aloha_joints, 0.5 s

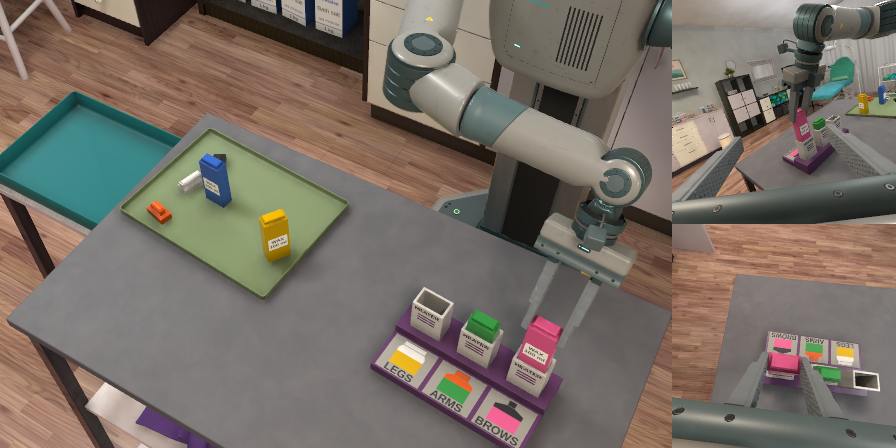R joints 97 -13 -91 74 -112 90 91, 653 221 201, 49 -3 -87, -6 -100 1, 47. L joints -3 33 47 124 -77 74 -43, 488 422 248, 75 -65 -7, -66 -74 -12, 128. Torso joints 682. Base. Camera 1344 289 1243, -53 -33 -78, -53 85 -1
[-0.060, 0.576, 0.817, 2.158, -1.339, 1.292, -0.751, 1.00, 1.697, -0.235, -1.585, 1.293, -1.953, 1.573, 1.586, 0.36, 0.682, 0.000, 0.000, 0.000]

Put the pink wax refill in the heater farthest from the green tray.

[-0.060, 0.576, 0.817, 2.158, -1.339, 1.292, -0.751, 1.00, 1.644, -0.235, -1.627, 1.302, -1.996, 1.538, 1.613, 0.31, 0.682, 0.000, 0.000, 0.000]
